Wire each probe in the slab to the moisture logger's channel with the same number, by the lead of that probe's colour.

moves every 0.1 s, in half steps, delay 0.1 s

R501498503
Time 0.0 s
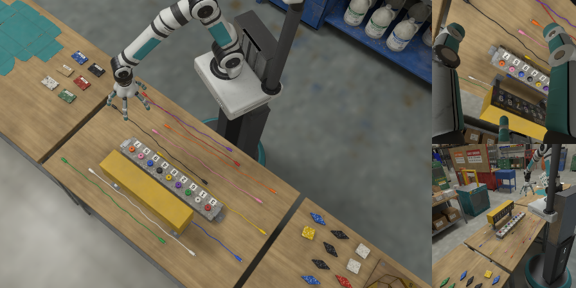C565 R424901489500600500551500414158t500410647i585472647m553573647r447573647l415472647e499775515

B502498505
B507494517
B514488534
B521483549
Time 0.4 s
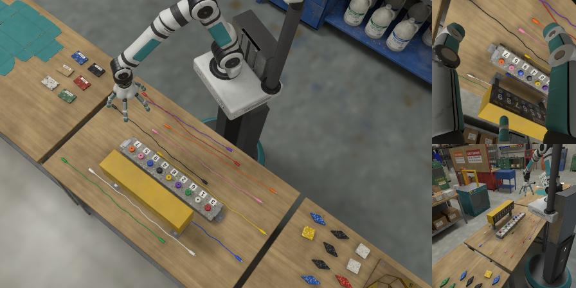C565 R424901485500600500554500416158t500410647i585472647m553573647r447573647l415472647e498775515

B527479561
B530477567
R500500500 B530477569
B527479565
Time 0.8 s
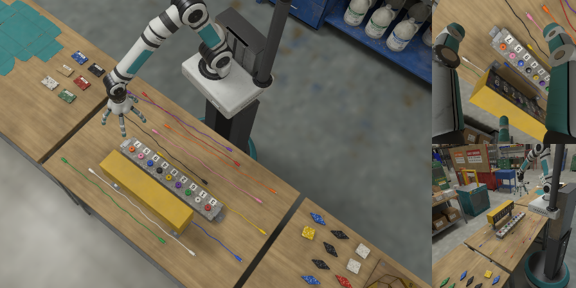C565 R419901466500600500568500427158t500410647i585472647m553573647r447573647l415472647e489775509

B523482557
B518486544
B512491528
hold
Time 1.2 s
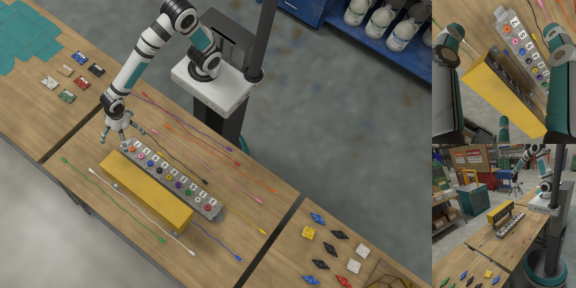C565 R420901449500600500579500438158t500410647i585472647m553573647r447573647l415472647e481775502

hold
hold
hold
hold
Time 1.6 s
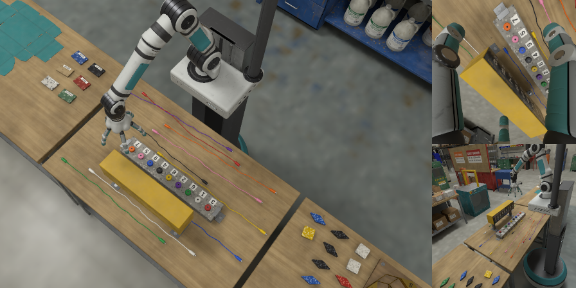C565 R420901448500600500579500439158t500410647i585472647m553573647r447573647l415472647e480775501

hold
hold
hold
hold
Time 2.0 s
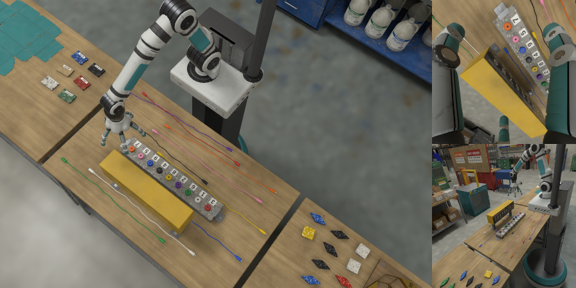C565 R420901448500600500579500439158t500410647i585472647m553573647r447573647l415472647e480775501

Ri502499499l498499499
Ri510497495l490497495
Ri519494489l481494489
Ri518494489l482494489
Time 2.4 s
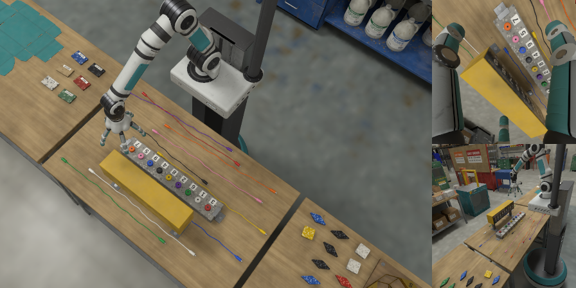C565 R420901448500600500579500439158t500410647i591470644m553573647r447573647l409470644e480775501

Ri516495489l484495489
Ri512496491l488496491
hold
hold
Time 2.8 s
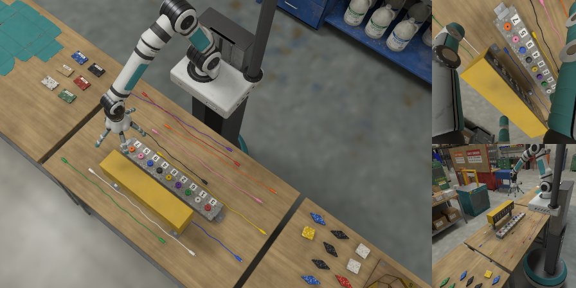C565 R420901448500600500579500439158t500410647i611464631m553573647r447573647l389464631e480775501

R501494503
R501474498t500504500m498497500r502497500
R499452490500498500500t500507500m496494500r504494500
R497446461499492502500t500510500m494492500r506492500
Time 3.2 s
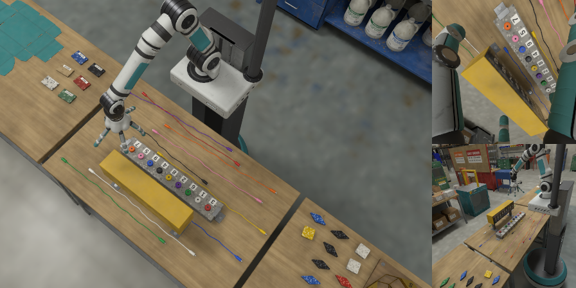C565 R420898447500600500579500439158t500412647i613463629m551571647r449571647l387463629e481775501

R494456431499488502500t500510500m494492500r506492500
R492472412499486502500t500509500m494492500r506492500
R492480407499484502500t500507500m494492500r506492500
R494486408499482502500t500505500m494491500r506491500
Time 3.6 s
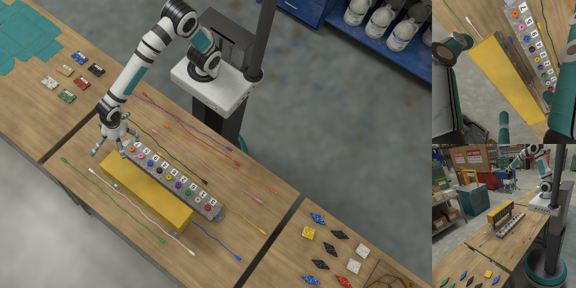C565 R419890432499600500584501446134t500425647i613463629m544561647r456561647l387463629e481776498

R498488408499482502500t500505500m494491500r506491500
R504490410499482502500t500506500m494491500r506491500
R513490410498480503500t500507500m493491500r507491500
R520492410498480503500t500508500m493491500r507491500
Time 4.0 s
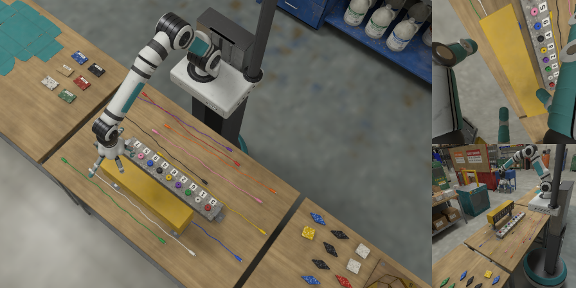C565 R418888412497600500591502458112t500432647i613463629m537550647r463550647l387463629e477781487

R528492412498480503500t500508500m493491500r507491500
R534494414498478503500t500508500m493491500r507491500
R538494416498478503500t500508500m493491497r507491497
R543496419498478503500t500509500m493490493r507490493
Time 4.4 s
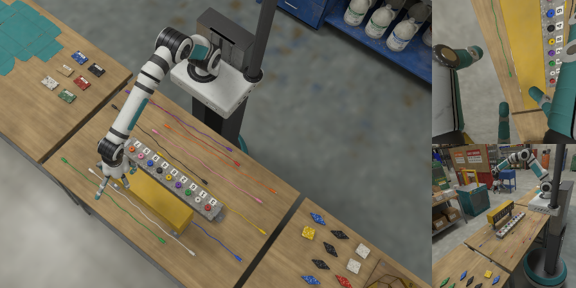C565 R425886392495600499596505473087t500442647i613463629m528539647r472539647l387463629e477787477

R547496421498476503500t500510500m493490490r507490490
R550498423498476503500t500510499m494491488r506491488
R553498422498476503500t500511495m494492492r506492492
R554498423499476502500t500511492m494492496r506492496
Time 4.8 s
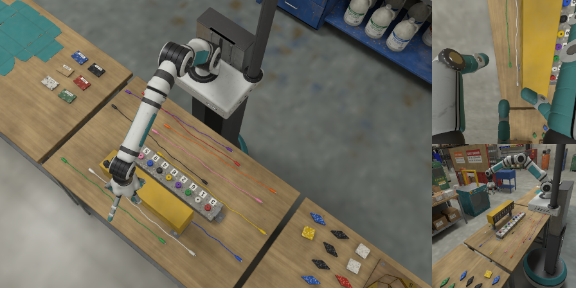C565 R435886374493600498599507490058t500454646i613463629m519527635r481527635l387463629e479793467

R557502427499476502500t500511489m494492499r506492499
R558508429498476503500t500510490m497496499r503496499
R560514433498476503500t500510494m498497500r502497500
R560524438498476503500t500508497
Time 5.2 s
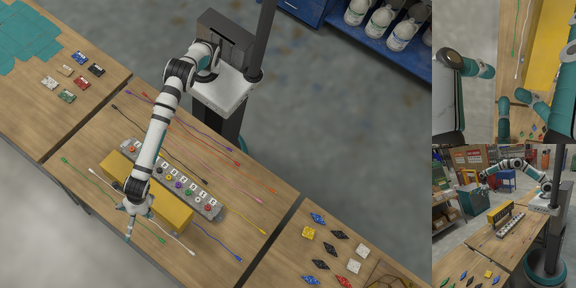C565 R447888358491600496599509508037t500469634i613463629m514519633r486519633l387463629e483802457

R562534441498474503500t500507499
R561544448498474503500t500505500
R561550455498476503500t500501498i499500501m497496498r503496498l501500501
R558560464498476503500t500501500i500500499m500499500r500499500l500501500
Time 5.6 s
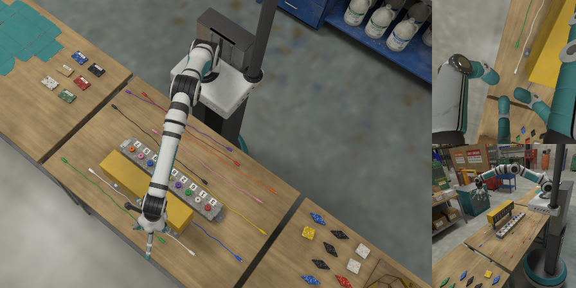C565 R460896345489599494596512526029t500477633i613463629m513518633r487518633l387463629e487812448

R556566472499476502500t500501500l500500499
R553574480499476502500
R549578487498478503500i502500498m500501500r500501500l498499498
R547582495498478503500i502499498m500501500r500501500l498499498
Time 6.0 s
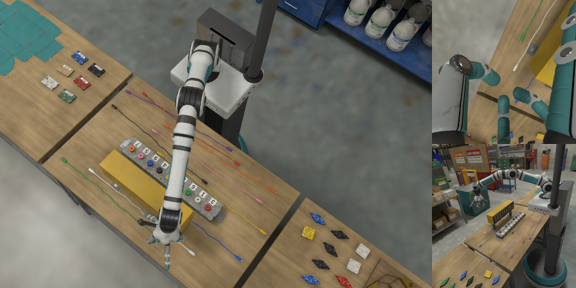C565 R472911338489599492589514543027t500478632i609464632m513517633r487517633l390464632e492821442

R544582500498478503500i502499498
R541584505499478502500l497499497
R539584509499478502500i504499496
R537584508499480502500
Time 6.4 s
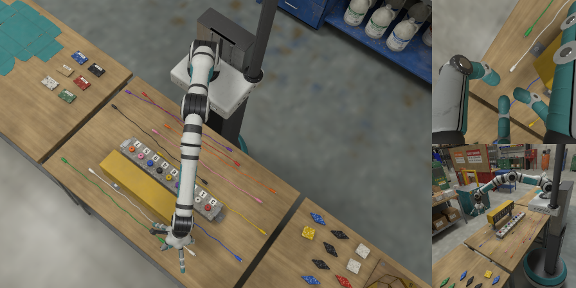C565 R481929338488599490581516556028t500478632i609464633m513518633r487518633l390464632e497827439

R537586508498482503500l497499497
R537586508496482502500i503499498
R537586508497482501500
R534586509499482502500i503499497
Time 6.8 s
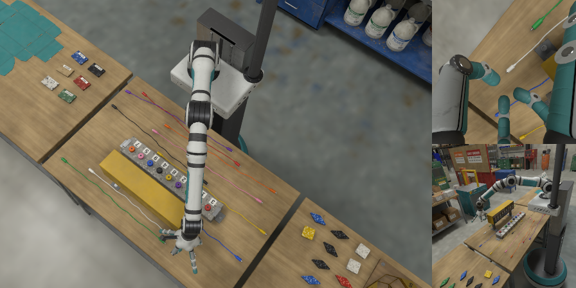C565 R489948339488598487572518567028t500478632i610464632m513518633r487518633l389464631e500835436

R533586508499484502500
R531586507499484502500
R524584507499488502500
R513564505499492502500
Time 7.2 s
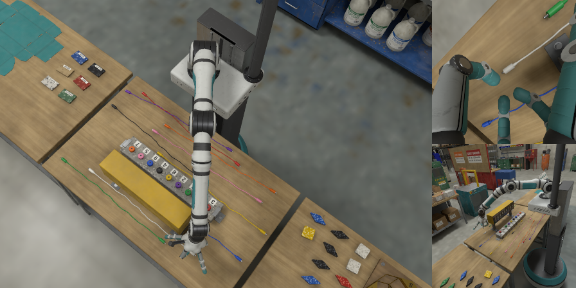C565 R496967339488598486563519575028t500478632i612463629m513518633r487518633l389464631e504847434

R505542503
R502524504
R501518503
R501512503
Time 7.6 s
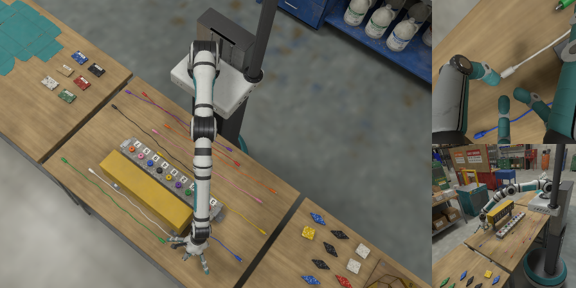C565 R498977340488598485561519577028t500478632i612463629m513518633r487518633l389464631e505856433

R500510504
R500504504
hold
hold
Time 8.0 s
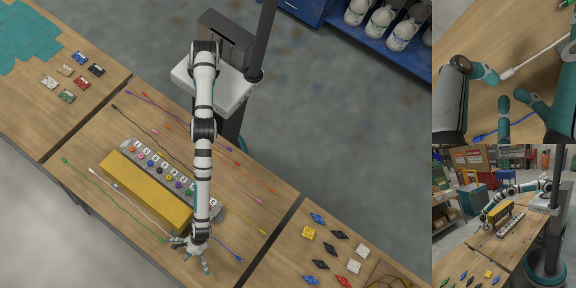C565 R498979340488598485561519577028t500478632i612463629m513518633r487518633l389464631e505858433

hold
hold
R500494504
R499494506
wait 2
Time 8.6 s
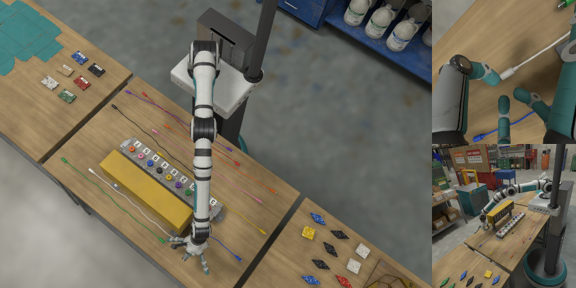C565 R498978340488598485561519576028t500478632i612463629m513518633r487518633l389464631e505858433

hold
R498516503
R498534503
R498546503
R499540502
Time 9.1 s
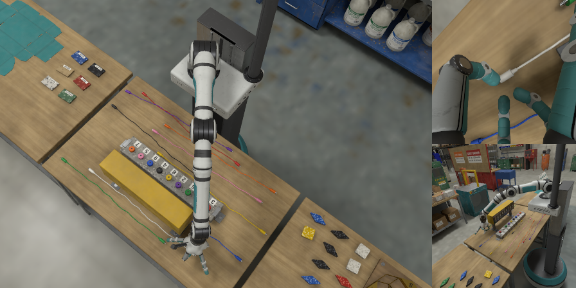C565 R497982340488598485561519577028t500478632i612463629m513518633r487518633l389464631e505862433

R498532503
R498520503
R500512504
R501508503
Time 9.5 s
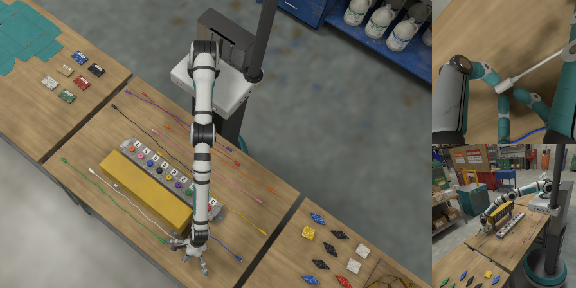C565 R497990340488598485561519577028t500478632i612463629m513518633r487518633l389464631e504870434

R501504503
R500504504
hold
hold
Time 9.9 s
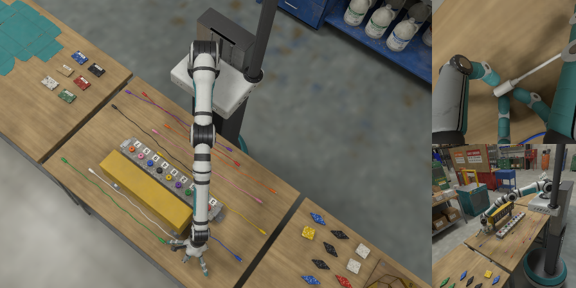C565 R497992340488598485561519576028t500478632i612463629m513518632r487518632l389464631e504873434

Rt500501500m499499500r501499500
Rt500505500m497496500r503496500
R500500504
Rt500504501m497497501r503497501l498500498
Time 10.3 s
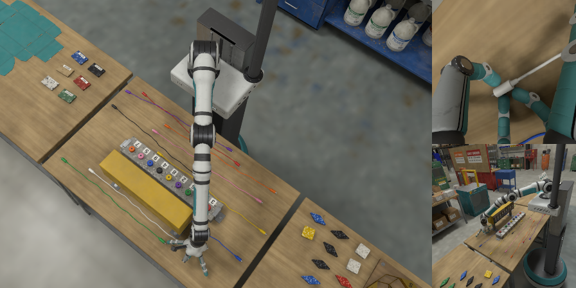C565 R497992340488598485561519577022t500481632i612463629m511515632r489515632l389464631e504873434

Rt500504501m498497501r503497501
Rt500505500m498497501r502497501
Rt500505499m497496500r503496500l498499498
Rt500500499m499498500r499500500
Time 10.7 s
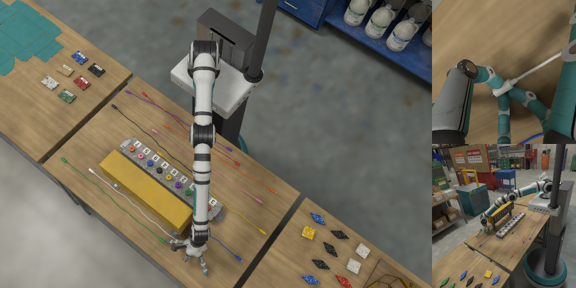C565 R497992340488598485561519577013t500485633i612463629m508512633r492512633l390465632e504873434

Rt500502498i499500501m499499499r501498499l498499498
R499500502t500505496i495502504m498498497r502497497l501500501
Rt500507496i494502505m498497497r503496497l505501504
Ri494502505l507502506
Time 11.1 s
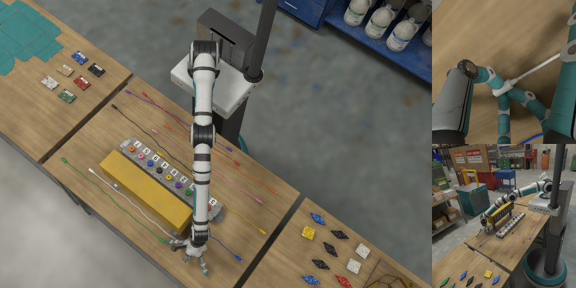C565 R497992340488598485561519577012t500486633i610464632m508511632r492511632l390464632e504873434

R500500504i494502505m498496497l507502506
Rt500505497i494502505l506502505
R500502504i494502504
Ri494502504l503501502
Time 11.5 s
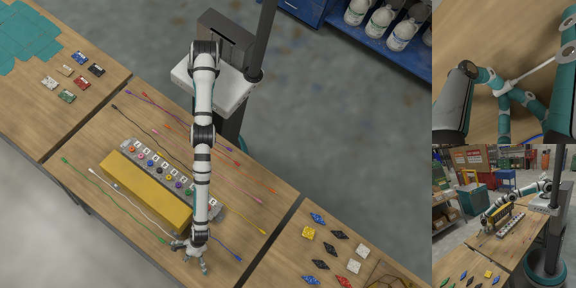C565 R497992340488598485561519576011t500486632i603467638m508511632r493511632l398466638e504873434

Ri494502504
Ri493502504
hold
R500496504
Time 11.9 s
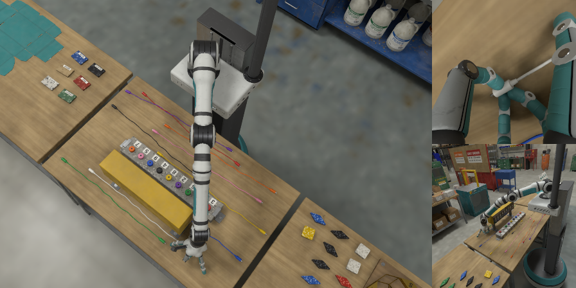C565 R497992340488598485561519576011t500486632i596469642m508511632r493511632l402468641e504874434

R500488504i495502503l498500499
R500480504
R499474502
R499470502
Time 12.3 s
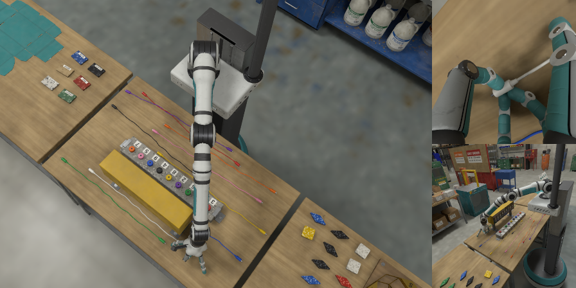C565 R497990340488598485561519577011t500487632i591470644m508511632r493512632l401468641e505871434

R500466504t500504497i499500500r502495496
R500458504
R500454504
R500468504i499500500m498495496
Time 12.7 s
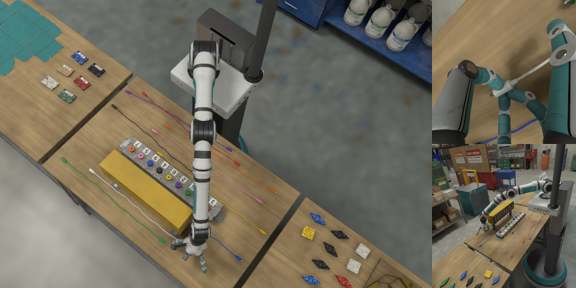C565 R497982340488598485561520576011t500486632i590471645m508511632r493511632l401468640e504863433

R500486504
hold
hold
hold
R518484490
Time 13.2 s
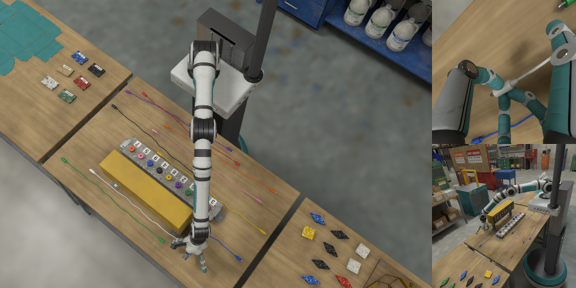C565 R497980340488598485561519576011t500486632i589471645m508511632r493511632l401468640e504859433

R541470478
R565462485501496498500
R579464507501492498500
R587470530503488499500
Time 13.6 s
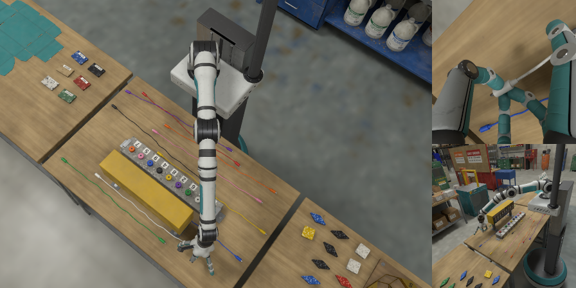C565 R507975337489598485560518578011t500486632i589471645m508511632r493511632l401468640e508860433

R587478546504486498500
R583484556504486498500
R578486560504486498500t500504498r502494496
R580490561505484496500
